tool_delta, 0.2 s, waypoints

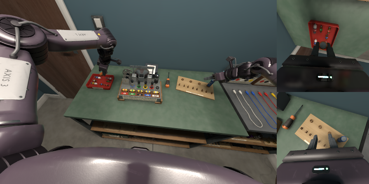R 507 474 483, -21 79 57, 95 2 33, 37. L -252 462 530, -33 93 18, -10 15 -98, 24. Base. Camera 607, 0 80 60, 100 0 0

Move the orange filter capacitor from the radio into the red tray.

R500552497491499509500 L465479529502489500476 B500500500
